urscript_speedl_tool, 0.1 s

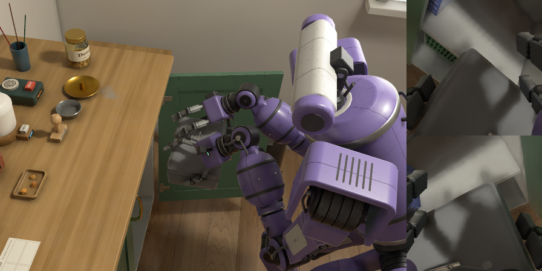R 16 1139 1177, -77 64 6, 50 54 67, 120. L -3 1135 992, -77 64 9, -44 -62 65, 109. Camera 1377, 5 71 70, 100 -7 0

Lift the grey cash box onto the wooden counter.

speedl(in_tool([0.056, -0.063, -0.066, 0.00, 0.00, 0.00]), a=5) # right
rq_move(23) # right
speedl(in_tool([0.047, 0.066, -0.061, 0.00, 0.00, 0.00]), a=5) # left
rq_move(43) # left
